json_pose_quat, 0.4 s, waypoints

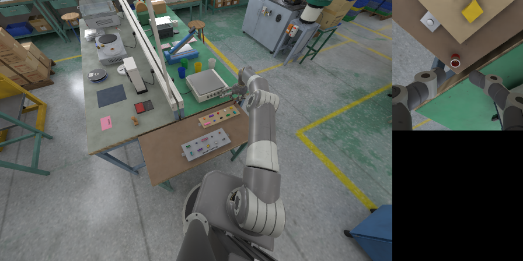R 859 134 61, 19 0 -98, -1 100 0, 31, tips 0 -29 176, 30 125 157, 0 26 178, -30 124 157. Base. Head 20 60. Camera 3 180 884, 47 17 -87, 34 -94 0
{"arm": {"position": [0.859, 0.134, 0.061], "rotation": [0.096, -0.006, 0.995, 0.002], "gripper": 0.031, "thumb": [0.000, -0.029, 0.176], "index": [0.030, 0.125, 0.157], "middle": [0.000, 0.026, 0.178], "ring": [-0.030, 0.124, 0.157]}, "base": [0.000, 0.000, 0.000], "head": [0.351, 1.048]}

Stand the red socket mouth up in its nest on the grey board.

{"arm": {"position": [0.859, 0.134, 0.056], "gripper": 0.029, "thumb": [0.000, -0.026, 0.176], "index": [0.030, 0.125, 0.156], "middle": [0.000, 0.024, 0.178], "ring": [-0.030, 0.125, 0.157]}}
